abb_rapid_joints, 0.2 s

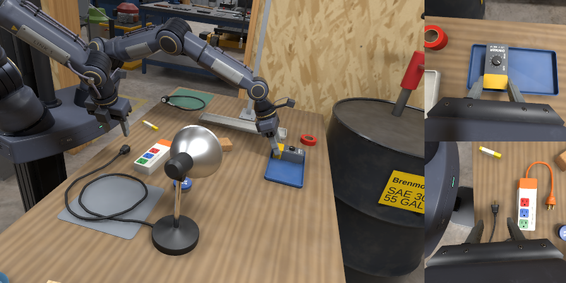R joints 5 29 28 118 -15 43 -73, 353 -40 110, -11 36 -93, 96 29 0, 52. L joints -8 70 -47 49 32 38 -11, 750 321 36, 47 11 -88, 22 -98 0, 49. Torso joints 483. Base. Camera 968 -618 551, -40 78 -49, 86 50 10
T_ROB_R: MoveAbsJ [4.9,28.9,28.4,118.0,-14.7,42.7,-73.5], vmax, fine, tool0;
T_ROB_R: g_MoveTo 52.1;
T_ROB_L: MoveAbsJ [-8.3,70.1,-47.0,49.3,31.8,38.1,-11.3], vmax, fine, tool0;
T_ROB_L: g_MoveTo 49.2;
Set_torso [483.1];
Set_base [0.0,0.0,0.0];

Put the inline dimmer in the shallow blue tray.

T_ROB_L: MoveAbsJ [-8.4,70.2,-46.8,49.7,31.8,37.5,-11.4], vmax, fine, tool0;
T_ROB_L: g_MoveTo 39.7;
